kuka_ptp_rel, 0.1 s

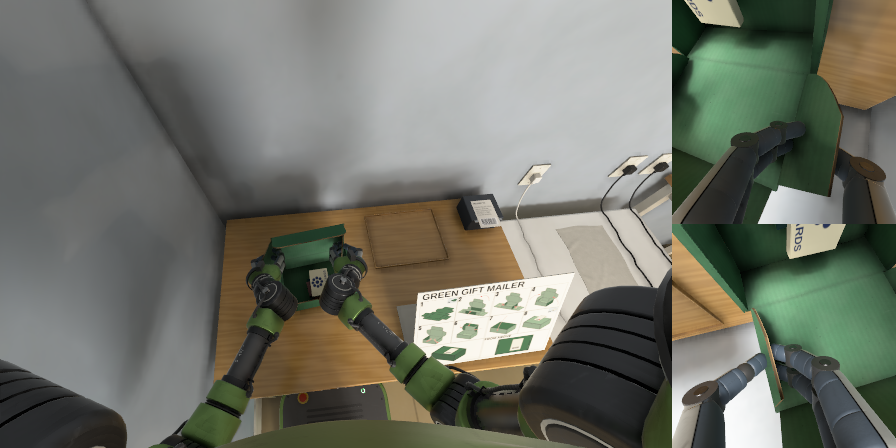R joints -37 -9 90 -58 -69 -16, 518 -55 172, 81 21 -55, -11 97 21, 0, tips 0 -26 143, 12 -9 142, -12 -9 142. L joints -25 -15 96 -57 -59 -22, 514 133 172, 81 -20 -55, 10 97 -21, 0, tips 0 26 144, 12 13 140, -12 4 144. Torso joints 833. Base. Camera 99 -7 1023, 51 -5 -86, -10 -99 0

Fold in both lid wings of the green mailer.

R: PTP_REL {A1 1.07, A2 -0.57, A3 0.79, A4 1.43, A5 2.01, A6 -0.99}
L: PTP_REL {A1 -0.37, A2 -0.07, A3 0.14, A4 0.15, A5 -0.93, A6 0.78}
L: GRIP(0.0)
L: SET_thumb({thumb_x 0.0, thumb_y 4.9, thumb_z 2.1})
L: SET_middle({middle_x 0.0, middle_y -6.8, middle_z 4.1})
